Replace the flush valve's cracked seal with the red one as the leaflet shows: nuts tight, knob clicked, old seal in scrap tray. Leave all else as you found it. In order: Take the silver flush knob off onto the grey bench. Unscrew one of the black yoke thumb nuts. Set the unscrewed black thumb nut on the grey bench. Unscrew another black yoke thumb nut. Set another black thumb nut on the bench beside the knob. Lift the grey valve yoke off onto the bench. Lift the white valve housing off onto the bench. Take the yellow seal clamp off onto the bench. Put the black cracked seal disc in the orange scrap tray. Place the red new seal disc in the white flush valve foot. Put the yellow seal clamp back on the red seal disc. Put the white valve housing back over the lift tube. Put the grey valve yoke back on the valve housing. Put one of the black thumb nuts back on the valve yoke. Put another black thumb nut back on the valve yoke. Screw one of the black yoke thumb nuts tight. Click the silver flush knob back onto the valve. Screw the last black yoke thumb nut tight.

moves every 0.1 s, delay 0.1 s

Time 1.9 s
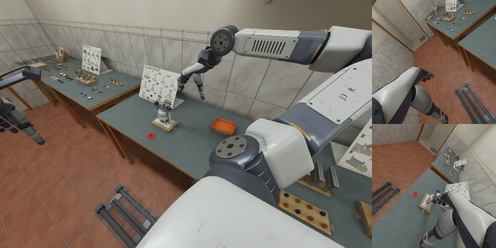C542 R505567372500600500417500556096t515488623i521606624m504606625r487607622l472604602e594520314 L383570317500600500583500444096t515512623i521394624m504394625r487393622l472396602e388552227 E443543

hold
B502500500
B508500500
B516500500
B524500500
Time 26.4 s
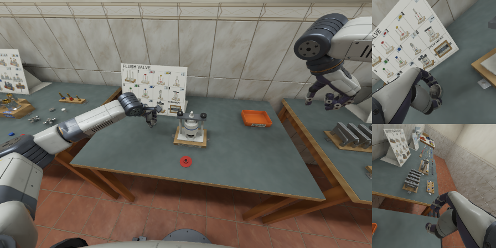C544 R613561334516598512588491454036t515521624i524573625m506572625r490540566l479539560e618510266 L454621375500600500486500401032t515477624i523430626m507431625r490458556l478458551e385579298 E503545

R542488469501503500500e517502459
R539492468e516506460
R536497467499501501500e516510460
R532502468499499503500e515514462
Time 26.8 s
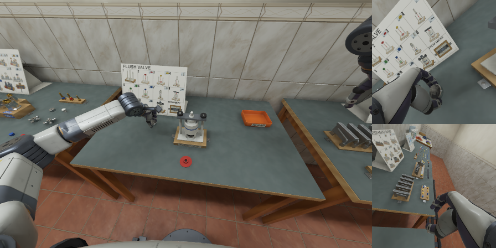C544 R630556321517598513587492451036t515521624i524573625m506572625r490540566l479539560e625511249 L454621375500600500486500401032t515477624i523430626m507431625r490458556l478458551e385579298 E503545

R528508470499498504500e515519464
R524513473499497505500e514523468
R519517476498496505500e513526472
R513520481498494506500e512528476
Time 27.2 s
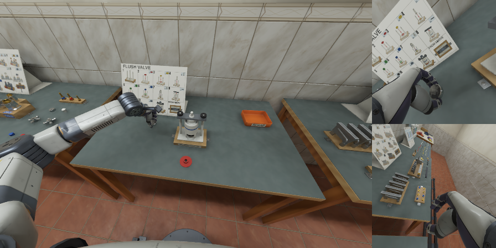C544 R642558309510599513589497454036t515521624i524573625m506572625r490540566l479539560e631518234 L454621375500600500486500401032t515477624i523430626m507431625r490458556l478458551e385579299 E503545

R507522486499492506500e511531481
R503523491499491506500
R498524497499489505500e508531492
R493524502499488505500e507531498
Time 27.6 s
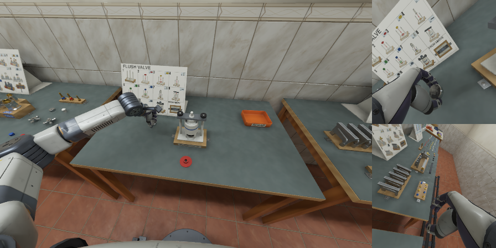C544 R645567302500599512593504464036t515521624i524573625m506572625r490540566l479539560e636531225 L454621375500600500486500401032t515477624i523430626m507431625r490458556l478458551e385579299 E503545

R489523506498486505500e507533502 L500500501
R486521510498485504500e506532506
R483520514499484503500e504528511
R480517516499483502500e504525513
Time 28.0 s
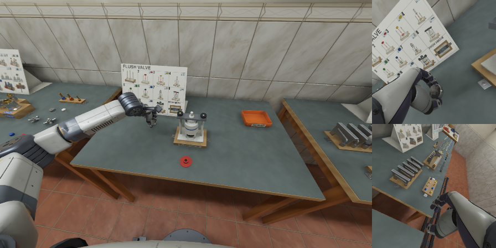C544 R641577304491599509598510482036t515521624i524573625m506572625r490540566l479539560e638544225 L454621375500600500486500401032t515477624i523430626m507431625r490458556l478458551e385579299 E503545

R478514518499482501500e502523515
R477511519499482499500e501521518
R476509519499483498500e500517519 Le499499500
R476505519499483498500e500513520
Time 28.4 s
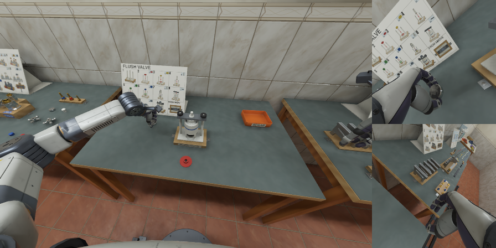C544 R632583311488599505599511507036t515521624i524573625m506572625r490540566l479539560e639554232 L454621375500600500486500401032t515477624i523430626m507431625r490458556l478458551e385579299 E503545

R476502519500483498500e499510520
R476501518500484497500e498509520 Lt504475492
R478500516500486496500e498505519
R480499514500488496500e498502517
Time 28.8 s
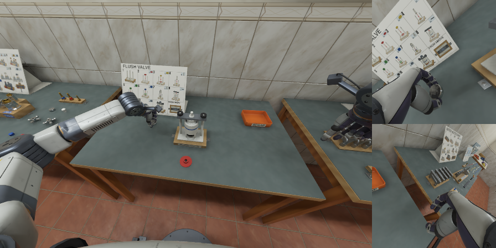C544 R622584319491600501595508530036t515521624i524573625m506572625r490540566l479539560e639559240 L454621375500600500486500401032t515477624i523430626m507432625r490458556l478458551e385578299 E503545

R483498512500489497500e498501514
R485497510500490497500e498501512
R487497508500492497500e498501511
R489497507500494497500e499500509
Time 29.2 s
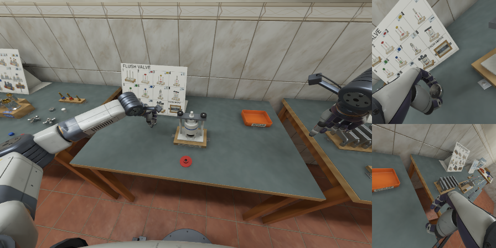C544 R615583324497600500589503546036t515521624i524573625m506572625r490540566l479539560e638560246 L454620375500600500486500401031t517477624i523430626m507432625r490458556l478458551e385578299 E503545

R493498505501495498500 Lt501475493
R495499503
R498500501500499500500
hold
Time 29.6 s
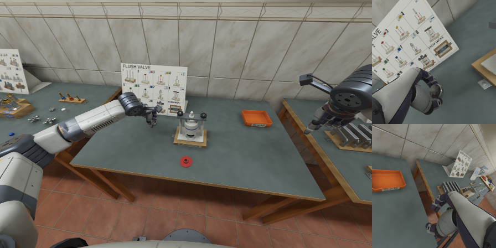C544 R612583327500600500585500552036t515521624i524573625m506572625r490540566l479539560e637560249 L454621375500600500486500401031t516477624i523430626m507432625r490458556l478458551e385578299 E503545

hold
R490499503500503500500 L496508501
R479499507500505500500e493500526 L491516502
R472500510500507500500e492485530 L489520503
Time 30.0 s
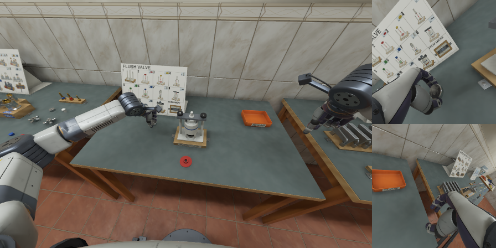C544 R611582327500600500586500551036t515521624i524573625m506572625r490540566l479539560e637560251 L453621375500600500486500401032t516477624i523430626m507432625r490458556l478458551e385579299 E503545

R471499510500508500500e492471527 L493517502e498502497
R471499509500508500500e490466527 L497515500e499504497
R471499509500508500500e487466527 L498513500
R465499511500510500500e480465534 L499513501
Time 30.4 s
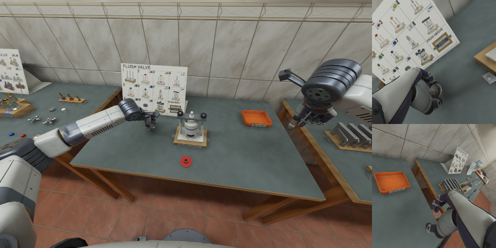C544 R599582331500600500591500541036t515521624i524573625m506572625r490540566l479539560e633551263 L450629376500600500486500401032t516477624i523430626m507432625r490458556l478458551e384581297 E503545

R455499515500513500500e469460544 L499512501
R446498517499515500500e459459550 L500508500
R444498518499516500500e452463549 L499504500t500475493i499515496
R443498518500516500500e447469545 Lt501473492i499515496
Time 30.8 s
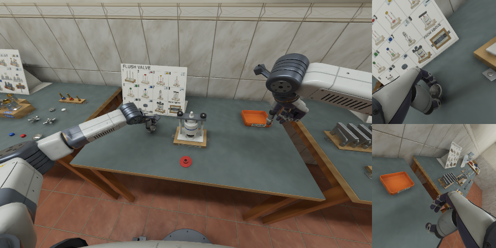C544 R581582337500600500597500525036t515521624i524573625m506572625r490540566l479539560e622536280 L450633376500600500486500401032t516478624i523430626m507432625r490458556l478458551e384583296 E503545

R443499519500516500500e442470540 Lt502470490i498517495m499512495
R443499518500516500500e438469533 Lt503467488i498519494m499514494
R443498518500516500500e433468526 Lt504465487m499515494
R444499518500516501500e431472520
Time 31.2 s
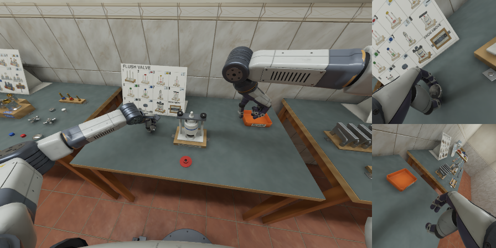C544 R558581345501600500600499502036t515521624i524573625m506572625r490540566l479539560e598523297 L450633376500600500486500401031t514477624i524431625m506432625r490458556l478458551e384583296 E503545

R445499518500516501500e429480516
R451499517500517500500e437494514
R460500513500519500500e451507513
R464504512500516500500
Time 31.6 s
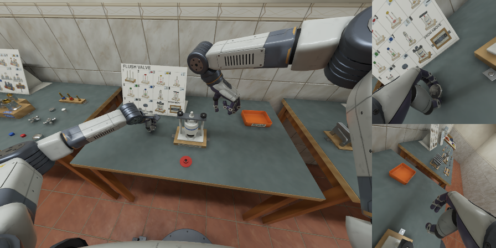C544 R536580352501600500597499478036t515521624i524573625m506572625r490540566l479539560e570514305 L450633376500600500486500401030t514477624i525431625m506432625r490458556l478458551e384582296 E503545

R463508513501510500500
R467516511501505501500e469526513
R480524506500503501500e486527511
R494526503500502500500t500506500i500496500m500495500e498524509
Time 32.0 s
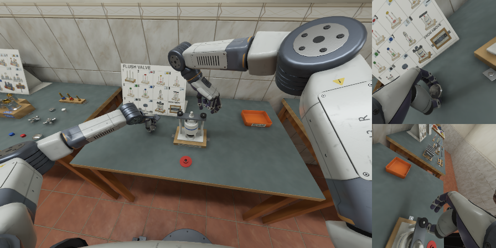C544 R521584357501600500592499461036t515521624i524573625m506572625r490540566l479539560e553523311 L450633376500600500486500401030t514477624i525431625m506432625r490458556l478458551e384583296 E503545

R500520501
R500512500i500496500m500495500
Rt500505500i500496500m500495500 Lt505466487i496520494
Rt500504500i500496500m500495500
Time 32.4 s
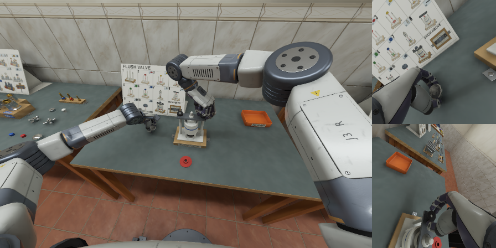C544 R519592358501600500591499460026t515527624i524569625m506567625r490540566l479539560e553530313 L450633376500600500486500401030t514477624i525431625m506432625r490458556l478458551e384583296 E503545

Rt500504500i500501500m500495500
R500501501t500505499i500498500m500498499
R500501501t501515495i499493498m500494497r500500497l500501498
Rt502519494i499491498m500492496l501500497
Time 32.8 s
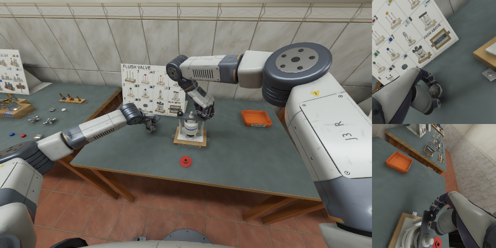C544 R519593358500600500592500460023t515528625i524568625m506564626r490540566l479539560e553530314 L450633376500600500486500401031t515477624i523430625m505432625r490458556l478458551e384583296 E503545

Rt502517494r500500497l501500497
Rt502518494i499491497m499490496r500500497l501501497
R500500500500496500500t502519494r500500497l501500497 Lt503473492i498516496m500511496
R500500501500477500500r500500497l500500498e504481493 Lt501491498i499505499m500504499
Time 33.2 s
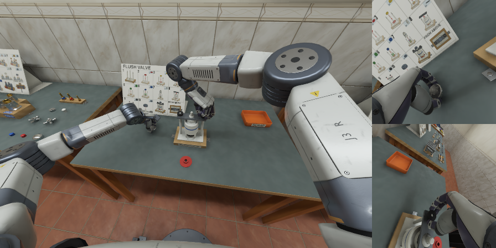C544 R519593358501600500592500460020t515530624i524566625m506564625r490540563l479539556e553530314 L450633376500600500485500401031t515477624i523430625m505432625r490458556l478458551e384583296 E503545

R500500501500456501500t502520494i498491498r500500497l500500498 Lt500501500i500499500m500499500
R501500500500444500500t501521493i498490498m500490496l500500498 Lt500503500i500496500m500497500
R500500501500441500500t501523492i498488497m500489496r500501497l500501498 L500500501t500504500i500495500m500495500
R500500501500442500500t501524491i499487496m500488495 L500490501t500511500i500487500m500487500r500500503l501502504
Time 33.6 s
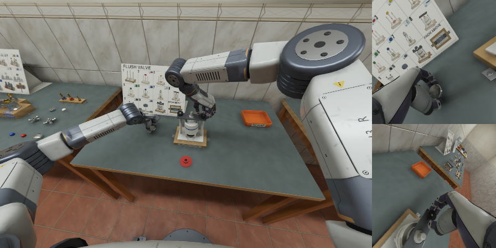C544 R519593358500600500599500510019t516531624i523566625m505563625r491540559l479540553e559522311 L450633376500600500486500401035t515480624i523429625m505430625r490458556l478458551e384583296 E503545

R500500501500442500500l500501499e544490488 L500479501500501500500t500501500i500496500m500498500r500501504l500501503
R499500501500442500500r499501499l500501499 L499476500500505500500t500496500i500503500m501503500r500501503
R499500501500442500500t503525491e550500485 L499481499500509500500t500493500i500507500r500502505l501502503
R499500501499442501500 L498478497500514500500i500505500r500501505l501502503
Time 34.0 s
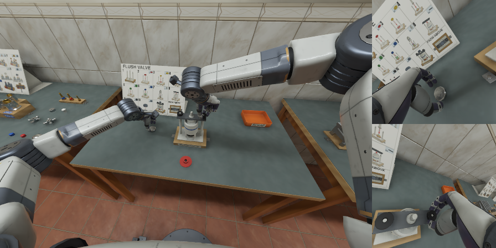C544 R519593358501600500559500581019t514531624i524565625m505563625r490541557l479541552e576518306 L450627376500600500483500401044t515483624i523423625m506425625r490458559l478460554e383580296 E503545

R498501501499443501500r500502499e549512483 L496474494500516500500t500498500r500501505l501501503
R498500500500447501500 L496478494500516500500r500500502
R498500500500452501500e530509486 L497488497500516500500r500500502l500500502
R497501500500457501500 L498494499500515500500
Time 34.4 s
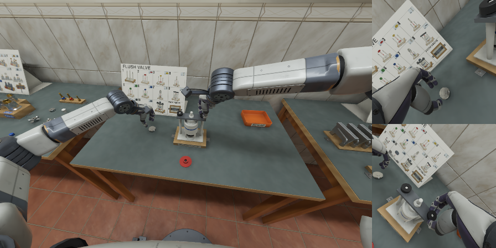C544 R519593358501600500482501598019t514530624i524565625m505564625r490543556l478541551e596522299 L449617374500600500463500407036t515479624i523428625m506428625r490460565l479461557e379575294 E503545

R497500500500460501500 L498495499500513499500
R497500499500462501500e512520500 L498496499499512500500l500499501
R497501500500463501500t505525491 L498497499499513500500
R497501499499462500500 L499496498500513500500
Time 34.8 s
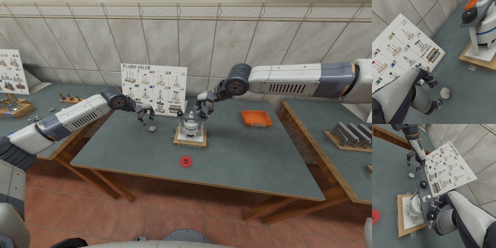C544 R519592358501600500431500572019t513530624i524564625m505563625r490543556l478541551e603528296 L448615373500600500445500416036t515479624i523428625m506428625r490460566l479461559e378574293 E503545

R497501499499460500500 L498496498500514499500
R497501499499458500500e488528516 L498495499500515499500
R497501499499452500500 L498495498500517500500
R497501498498446500500 L498493497500519500500
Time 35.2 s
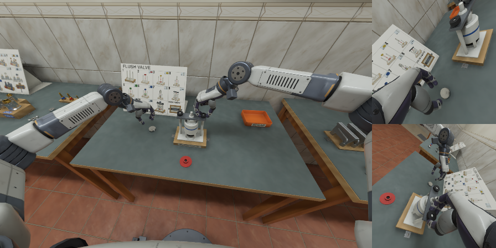C544 R519592358501600501403500525019t515530624i524564625m505562625r490543556l478541551e603540300 L448613373500600500429500429036t515479624i523428625m506428625r490460566l478461560e378573294 E503545

R497501498498442500500e455518527 L498493498500520500500
R498501498498441500500 L498492498500520500500
R498501497498441499500e440504523 L498492497500520500500
R498501497498444499500 L498492497500519500500
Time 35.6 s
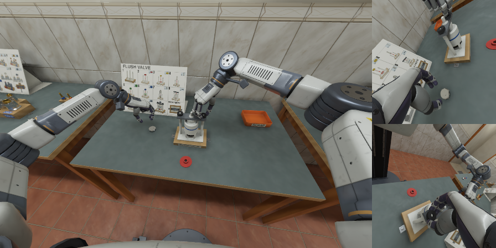C544 R519593359500600502414501448019t516530624i524565625m505562625r490543556l478541551e587548310 L447610372500600500412500452036t515479624i523428625m506428625r490460566l479461560e380573295 E503545

R498500497499452499500 L499492498500516500500
R499501497499460499500e458496508 L500493498499514500500
R499501497499466499500t501522492i498491497m500491496e465485503 L499494497499513500500
R500500498499495498500t500509498i499496499m500496499e489482500 L499493497500515500500
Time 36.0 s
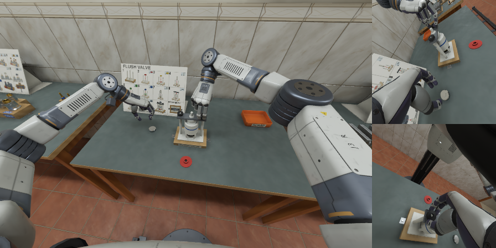C544 R519593358499600501467501406019t516530624i524564625m505562625r490543556l478541551e567548316 L447607371500600500403500474036t515479624i523428625m506428625r490460566l479461560e383573298 E503545

R500500498499530499500t500499500i500501500m500501500 L498491497500517500500
R501501498499552500500t500498500i500503500m500503500e551494490 L499489497500519500500
R501501499499558500500t500497500i500505500m500505500 L500489497500521500500
R500500499499559500500t500494499i500507500m500508500r500498503l500500502e558491480 L498489496500521500500
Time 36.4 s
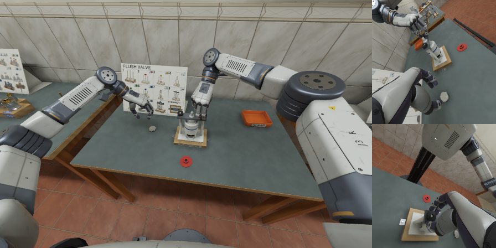C544 R519593358500600501444501417023t515526625i524566625m505563625r490543556l478541551e574542314 L446604370500600500400500498036t515479624i523428625m506428625r490460566l479461560e386572302 E503545

R499498499500559501500i500503500m501508500r500497504l500499503 L497489496500520501500
R500498499500560501500t500497500m501505501r500498506l501498506e549479472 L497489496500520501500
R500499499500558501500m501501500r500500504 L499489496499520500500
R499500500501554501500t500501500r500500503l500500503e521463475 L498490497499519500500
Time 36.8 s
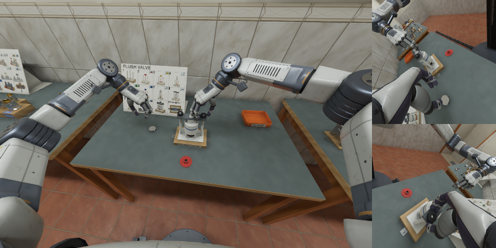C544 R519593358502600500401501486035t515521624i524571625m507571625r490540560l478540555e595537304 L445599368500600501404500527036t515479624i523428625m506428625r490460566l479461560e391569307 E503545

R498501500500547501500i499501501r500500502l500500502 L497492498500516500500e509489509
R499500500500541500500r500500502l500500502 L498493497500514500500e507489507
R499499500501535500500r500500502 L498493497500512501500e508493507
R500499500501529500500r500500502e467448486 L499494498500510501500e508495506
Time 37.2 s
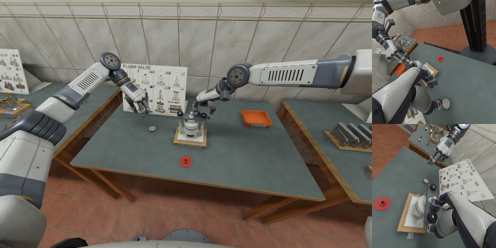C544 R519593358501600499415501553035t516522624i524572626m507571625r490541564l478539558e599520295 L445595367500600500413500550036t515479624i523428625m506428625r490460566l479461560e395565310 E503545

R500500500500527500500 L499495499500509500500e505493504
R500500500500526500500e450454486 L499495499499509500500e504490504
R500500500500527500500e458468489 L499495498500509500500e504489504
R500499500500527500500e470481493 L499495498500509500500e504489503
